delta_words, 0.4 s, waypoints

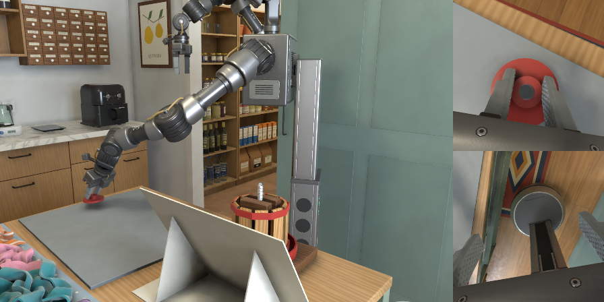R -199 42 1777, 0 100 0, 27 0 96, 110. L -527 502 1439, -48 83 29, 53 1 85, 31. Base. Camera 563, 0 22 97, 100 0 0

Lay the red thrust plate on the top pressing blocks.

R right 1 tipaway 0 L right 124 up 57 near 80 tipnear 6 cw 18 tipright 4 close 31 B500500500
